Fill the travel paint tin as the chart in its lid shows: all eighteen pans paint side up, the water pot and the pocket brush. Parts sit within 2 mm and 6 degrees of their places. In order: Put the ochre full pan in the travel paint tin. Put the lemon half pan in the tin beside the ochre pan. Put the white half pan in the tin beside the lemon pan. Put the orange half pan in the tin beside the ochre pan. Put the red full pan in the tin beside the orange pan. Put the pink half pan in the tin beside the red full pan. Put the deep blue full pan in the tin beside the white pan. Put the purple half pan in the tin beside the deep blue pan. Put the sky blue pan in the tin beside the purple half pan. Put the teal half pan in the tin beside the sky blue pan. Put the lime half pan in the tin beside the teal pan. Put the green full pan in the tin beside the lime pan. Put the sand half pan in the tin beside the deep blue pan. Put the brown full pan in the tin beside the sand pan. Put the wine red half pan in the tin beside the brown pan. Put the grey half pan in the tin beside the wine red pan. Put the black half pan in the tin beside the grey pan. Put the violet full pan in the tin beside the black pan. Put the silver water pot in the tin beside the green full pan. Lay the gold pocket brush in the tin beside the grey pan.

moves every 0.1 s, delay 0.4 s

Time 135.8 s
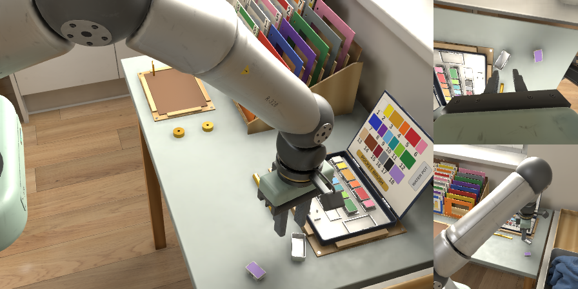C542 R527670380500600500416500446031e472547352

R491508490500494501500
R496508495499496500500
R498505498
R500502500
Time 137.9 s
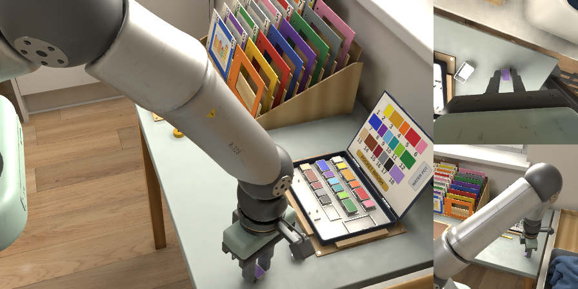C542 R518679370500600500425500434018e470548345

R500493500500501500500
R501486501500502500500
R505481505500504500500
R512480510500507500500
R523485519500508500500
R532492527500509500500e515511513
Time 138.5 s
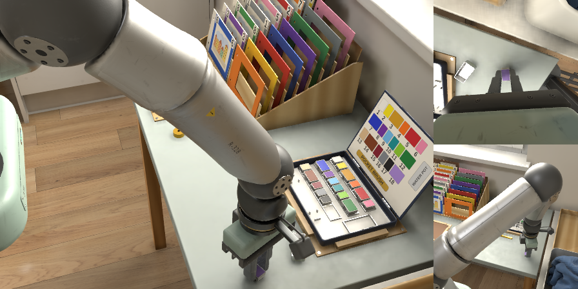C542 R518677370500600500424500435019e468546345

R537497532500509500500e521518517
R540499533500509500500e523520522
R541500534500508500500e523521525
R539501533500508500500
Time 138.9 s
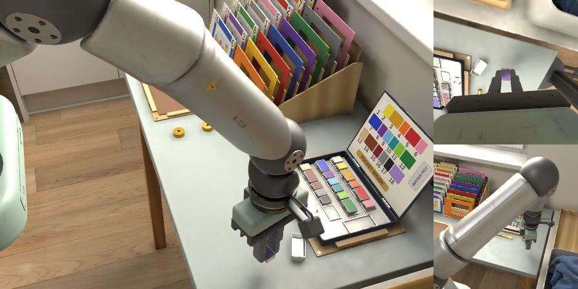C542 R527670378500600500417500445019e471546350

R534501529500509500500
R528501524500509500500
R519504516500508499500
R511507509500507499500
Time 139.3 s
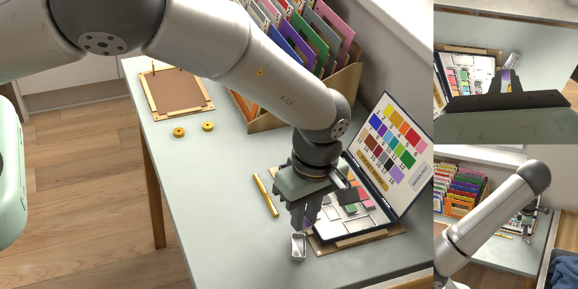C542 R542670391500600500411499455019e481556360

R505508504500505499500
R502507501
R500506500
R500504500
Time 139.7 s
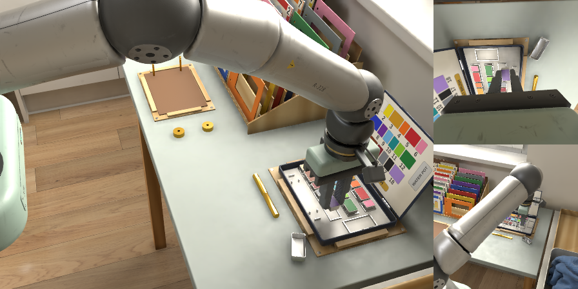C542 R553671400500600500406499466019e486562368

hold
hold
hold
R500503499501501500500
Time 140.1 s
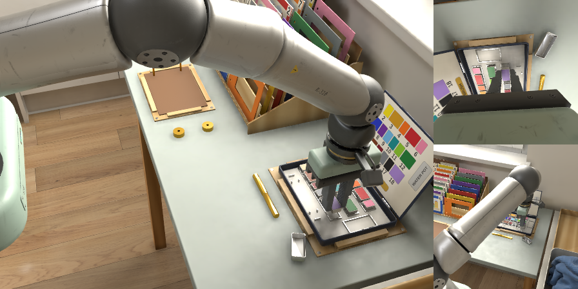C542 R554674401500600500405500469019e487564368

R500506498
R500508498
R500507500
R500504500
hold
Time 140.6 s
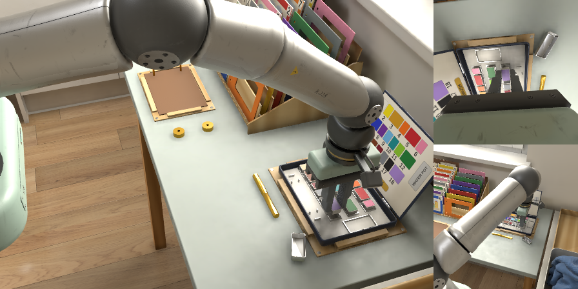C542 R554675400500600500405500470019e487565368

hold
hold
R500501500500500501504
hold
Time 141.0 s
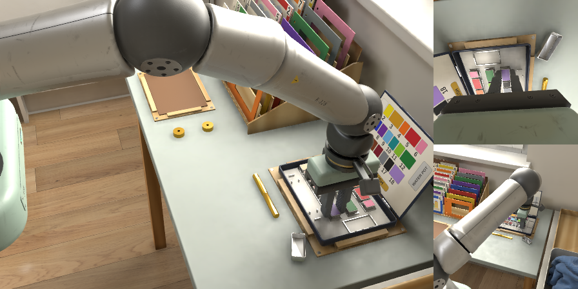C542 R554677400500600500405500470019e487566368

hold
hold
R500496500
R500490500
R499485499500497500500
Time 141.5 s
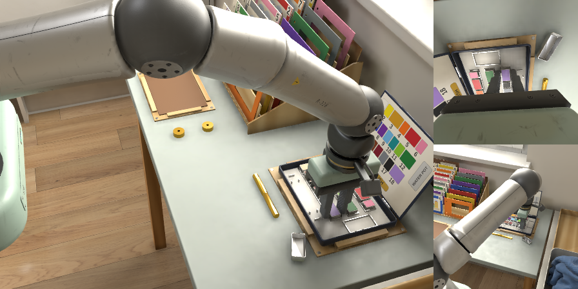C542 R554677400499600501405500470023e488566368

R498483498500492500500
R496486496500487500534
R493494493500484500500
R491499490500483500500
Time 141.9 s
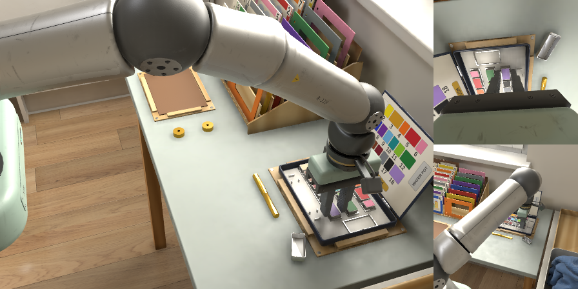C542 R554675400499600500405500469023e487564368

R489500489500482500500
R488500488500482500500
R488500487500482500500
R488500487500482500500
